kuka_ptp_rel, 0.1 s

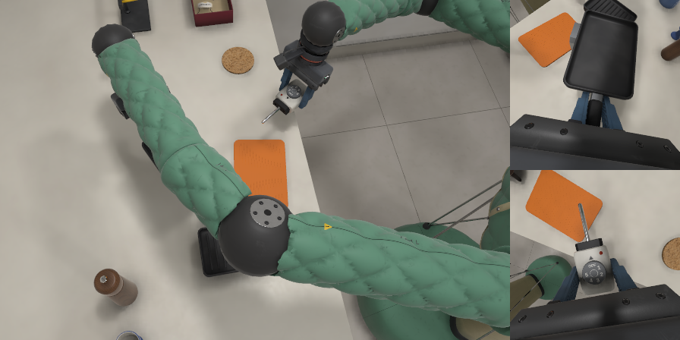R joints 65 28 -58 112 -105 100 1, 705 17 111, 7 25 -96, 96 -27 0, 54. L joints 101 24 -115 58 113 -112 7, 921 262 118, -51 23 -83, 40 92 1, 22. Torso joints 604. Camera 528 599 1017, 16 -37 -92, -87 -49 4

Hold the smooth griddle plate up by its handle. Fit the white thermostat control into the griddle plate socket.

R: PTP_REL {A1 -0.09, A2 -0.22, A3 -0.20, A4 0.45, A5 0.40, A6 0.11, A7 -0.69}
R: GRIP(44.4)
L: PTP_REL {A1 0.28, A2 1.12, A3 0.10, A4 3.35, A5 2.37, A6 1.26, A7 5.53}
L: GRIP(0.0)
SET_torso({t1 1.6})
